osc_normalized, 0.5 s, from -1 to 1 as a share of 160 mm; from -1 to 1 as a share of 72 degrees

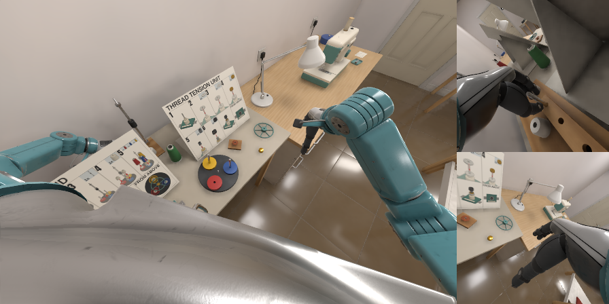R 456 -123 1143, 0 0 -100, 100 0 0, 96, tips 15 -12 123, 21 106 124, 4 106 125. L 298 566 920, 9 -8 -99, -75 65 -12, 18, tips 15 -31 124, 24 -64 125, 6 -64 125. Base. Head 17 58. Camera 89 21 1531, 51 16 -84, 30 -95 0

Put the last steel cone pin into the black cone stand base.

[0.000, 0.000, 0.000, 0.000, 0.000, 0.000, -1.00, 0.000, 0.000, 0.000, 0.000, 0.000, 0.000, 0.000, 0.000, 0.000, 0.000, 0.000, -0.024, 0.000, 0.000, 0.000, 0.89, 0.001, -0.024, 0.001, 0.000, 0.033, 0.001, 0.000, 0.042, 0.000, 0.000, 0.000, 0.000, 0.000, 0.000]
